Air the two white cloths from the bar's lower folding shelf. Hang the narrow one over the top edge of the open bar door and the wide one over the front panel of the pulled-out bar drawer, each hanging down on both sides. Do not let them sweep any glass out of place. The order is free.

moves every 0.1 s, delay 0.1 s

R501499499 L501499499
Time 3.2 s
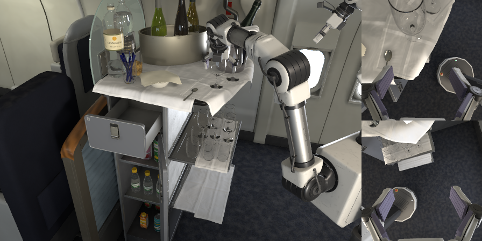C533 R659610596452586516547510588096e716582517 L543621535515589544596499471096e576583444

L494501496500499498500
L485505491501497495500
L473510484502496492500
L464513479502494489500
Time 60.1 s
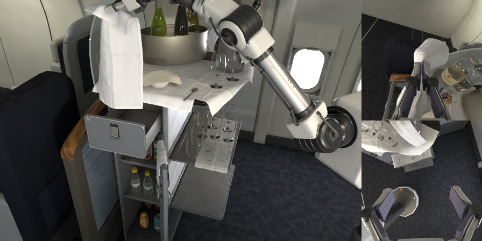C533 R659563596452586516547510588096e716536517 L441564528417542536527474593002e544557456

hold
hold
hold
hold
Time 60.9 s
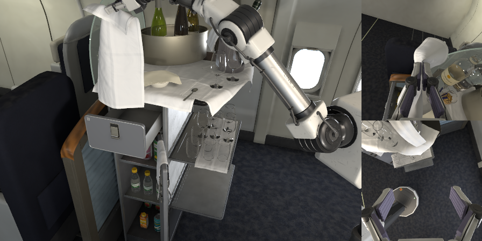C533 R659563596452586516547510588096e716536517 L441564528417542536527474593002e544557456

hold
hold
hold
hold
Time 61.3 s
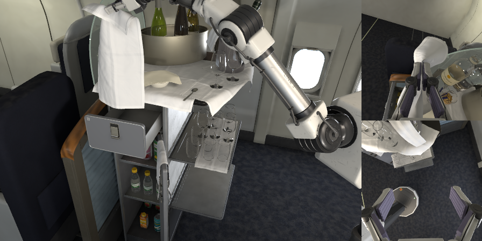C533 R659563596452586516547510588096e716536517 L441564528417542536527474593002e544557456

hold
hold
hold
hold
hold
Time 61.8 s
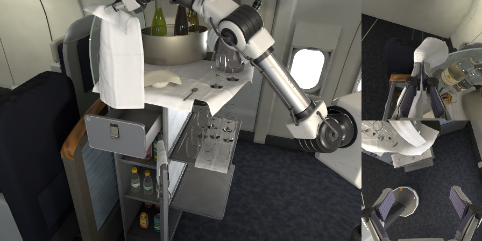C533 R659563596452586516547510588096e716536517 L441564528417542536527474593002e544557456

hold
hold
L503509499499500499500
L504520500497500498500
L504527500496500497500
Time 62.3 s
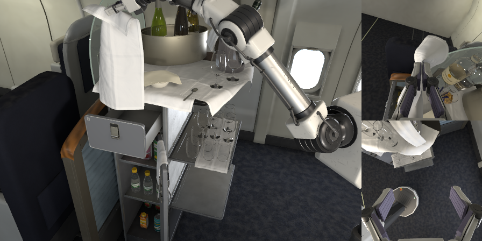C533 R659563596452586516547510588096e716536517 L442566528417543535526475593002e544557456

L504529499496499496500
L503531497495500497500
L502533495494500497500
L501533491494500498500
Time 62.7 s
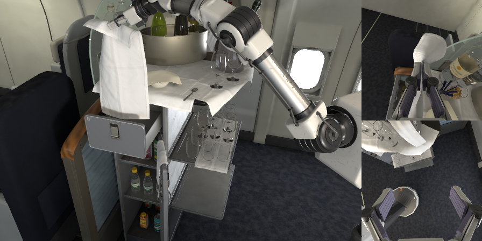C533 R659563596452586516547510588096e716536517 L442579528419549532525480595002e542558455

L499533486494500498500
L498533482495500499500
L496532479495500499500
L496532477495500500500
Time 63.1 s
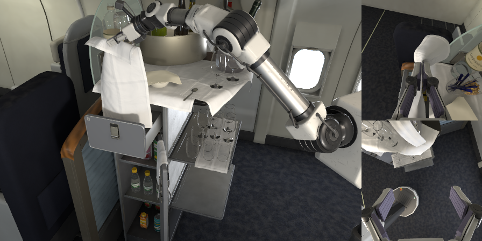C533 R659563596452586516547510588096e716536517 L441593523420553528525487596002e539559450

L496534477494500500500
L497536478494500500500
L497537479495500500500
L497540478495501500500
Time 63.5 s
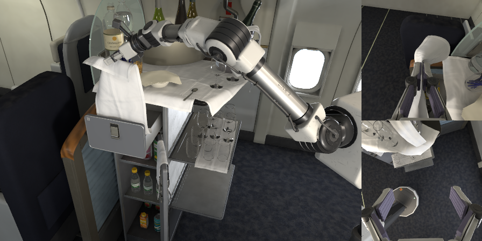C533 R659563596452586516547510588096e716536517 L438606515420554525525494597002e534563443

L496542477495501501500
L495544473496500501500
L494545469497500501500
L493544467498499501500
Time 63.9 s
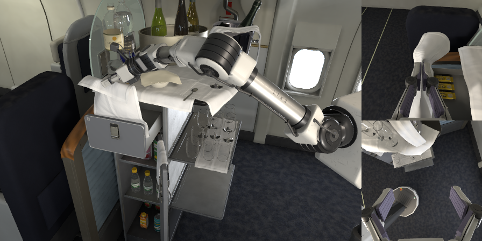C533 R659563596452586516547510588096e716536517 L435626504419555522526501596002e528569435

L492543468499498501500
L493545471
L495547476499498501500
L498549484
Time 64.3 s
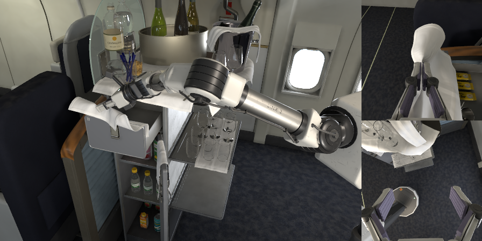C533 R659563596452586516547510588096e716536517 L431645492418554520525502597002e520581424

L501549491499500500500
L503548496499502499500
L504546497499502499500
L503543497499502498500
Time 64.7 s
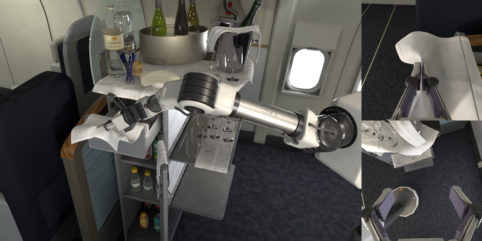C533 R659563596452586516547510588096e716536517 L431663489418554519525504597002e516590425

L503540496499502498500
L503538496498502498500
L504536497497502498500
L504530498497502498500
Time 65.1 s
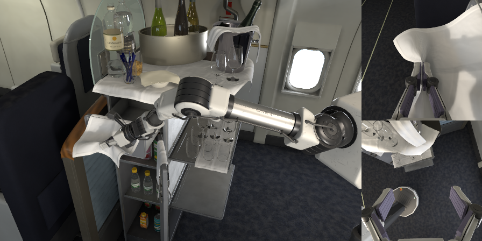C533 R659563596452586516547510588096e716536517 L431683487420557520528505596002e513597432

L504523498498501498500
L504513499
hold
L502498499
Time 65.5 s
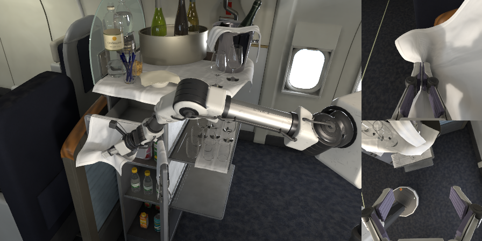C533 R659563596452586516547510588096e716536517 L432692487422559520529507595002e512602437

hold
hold
hold
hold
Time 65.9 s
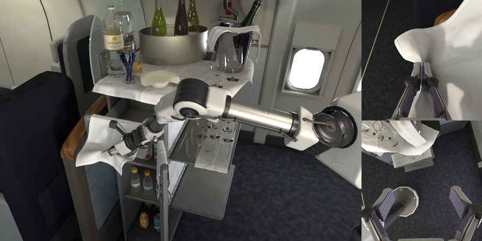C533 R659563596452586516547510588096e716536517 L432692487422559520529507595002e512602437

L501497500
hold
L501497499
hold
hold
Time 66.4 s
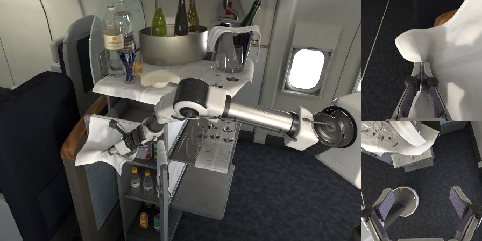C533 R659563596452586516547510588096e716536517 L432692487422559520529507595002e512601437

hold
L501498499500500500540
L501498499500500500540
L502498500500500500540
L502499500500500500532
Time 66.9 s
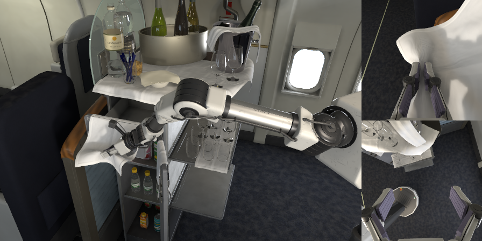C533 R659563596452586516547510588096e716536517 L432691487422559520529507595017e512601437

hold
hold
L502498499500500500515
L504494493499500501500
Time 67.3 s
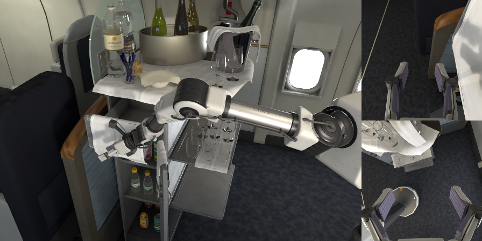C533 R659563596452586516547510588096e716536517 L432692487422560520529507595049e512601437

L506488485499500502515
L510484478500498502500
L514481475501496502510
L518479473501493502500
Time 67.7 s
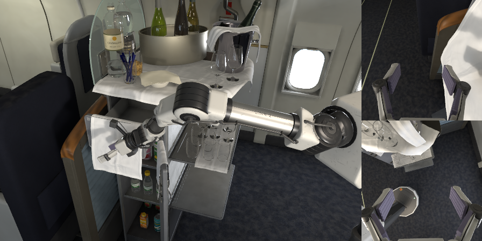C533 R659564596452586516547510588096e716536517 L434688482421558519528508596075e512601428

L520477473501491502508
L520478474499489501500
L518480476497488501505
L514484480496489501500
